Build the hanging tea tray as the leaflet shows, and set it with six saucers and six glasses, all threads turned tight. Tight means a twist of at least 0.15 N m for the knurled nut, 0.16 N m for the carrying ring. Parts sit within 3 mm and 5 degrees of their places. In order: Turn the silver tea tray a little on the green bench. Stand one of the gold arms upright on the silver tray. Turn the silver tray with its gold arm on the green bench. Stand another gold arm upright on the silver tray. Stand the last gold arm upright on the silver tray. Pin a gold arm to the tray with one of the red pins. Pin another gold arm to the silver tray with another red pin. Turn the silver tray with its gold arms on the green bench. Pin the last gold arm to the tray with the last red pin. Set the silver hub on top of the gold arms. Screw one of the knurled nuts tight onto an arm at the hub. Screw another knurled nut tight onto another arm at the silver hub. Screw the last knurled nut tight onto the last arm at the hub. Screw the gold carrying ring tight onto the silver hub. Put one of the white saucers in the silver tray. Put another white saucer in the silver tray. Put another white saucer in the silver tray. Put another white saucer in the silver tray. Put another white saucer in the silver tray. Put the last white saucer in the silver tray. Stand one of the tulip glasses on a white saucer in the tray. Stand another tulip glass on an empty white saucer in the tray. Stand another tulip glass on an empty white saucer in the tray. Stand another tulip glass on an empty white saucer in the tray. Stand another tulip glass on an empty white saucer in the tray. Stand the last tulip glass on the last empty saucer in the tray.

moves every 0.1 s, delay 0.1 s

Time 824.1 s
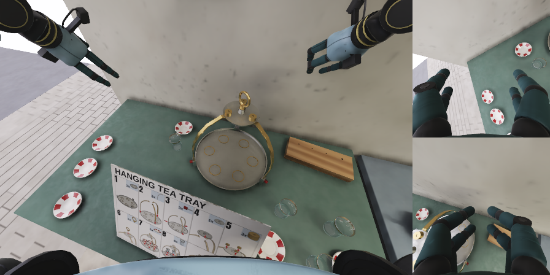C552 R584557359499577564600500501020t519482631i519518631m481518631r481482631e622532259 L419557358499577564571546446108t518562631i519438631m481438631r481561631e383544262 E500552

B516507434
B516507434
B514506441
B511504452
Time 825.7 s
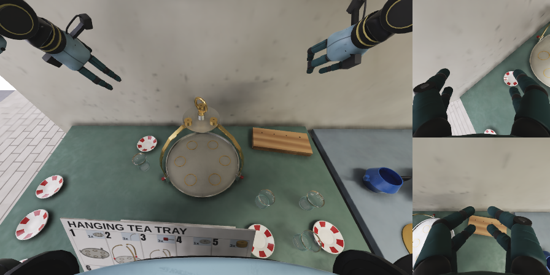C552 R584557359499577564600500501020t519482631i519518631m481518631r481482631e622532258 L420560357500578563572544446108t518562631i519438631m481438631r481561631e382545261 E500552

L509573498489501491500
L510580498489501490500
L510582497488501490500e502518505
L510583497489501490500e504518507
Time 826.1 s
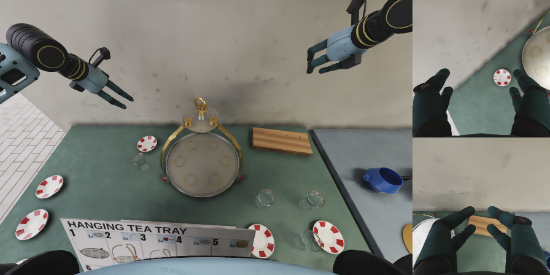C552 R584557359499577564600500501020t519482631i519518631m481518631r481482631e622532258 L423584357508584553575530441108t518562631i519438631m481438631r481561631e382551261 E500552

L509583497488501490500e507517512
L509582497489501490500
L509580498489501491500
L509575499491500492500
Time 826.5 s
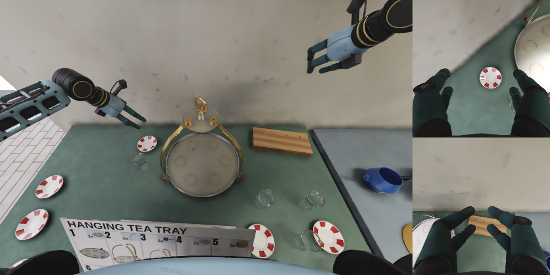C552 R584557359499577564600500501020t519482631i519518631m481518631r481482631e622532258 L426611356519589542577513437108t518562631i519438631m481438631r481561631e384556264 E500552

L508567499493500494500
L506555500496500496500
L504543500498500497500
L503529501
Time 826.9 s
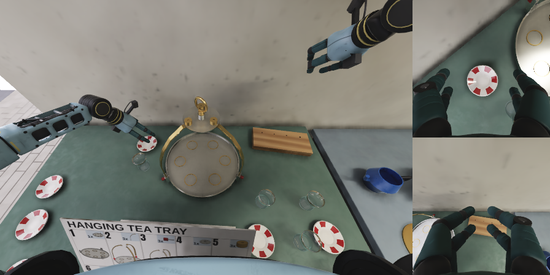C552 R584557359499577564600500501020t519482631i519518631m481518631r481482631e622532258 L429632356525591533577502436108t518562631i519438631m481438631r481561631e388564269 E500552

L502519501
hold
hold
hold
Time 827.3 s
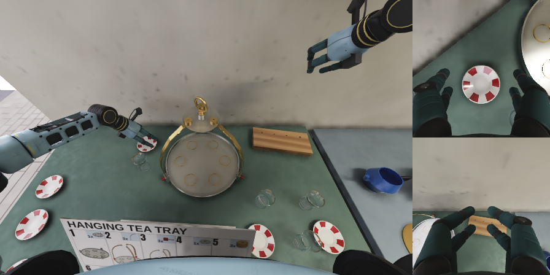C552 R584557359499577564600500501020t519482631i519518631m481518631r481482631e622532258 L430642357527591532577500436108t518562631i519438631m481438631r481561631e390567270 E500552

L500500499
hold
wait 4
L500501499
L500504499
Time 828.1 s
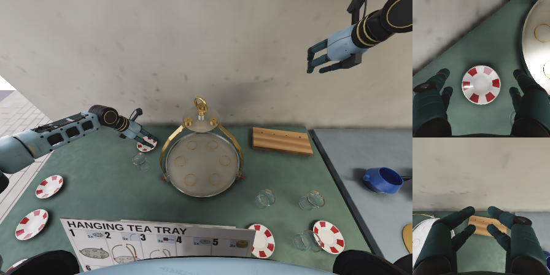C552 R584557359499577564600500501020t519482631i519518631m481518631r481482631e622532258 L430642357527591533577500436108t518562631i519438631m481438631r481561631e390568270 E500552

L501509500
L501513500500501501500
L502517501
L502519501
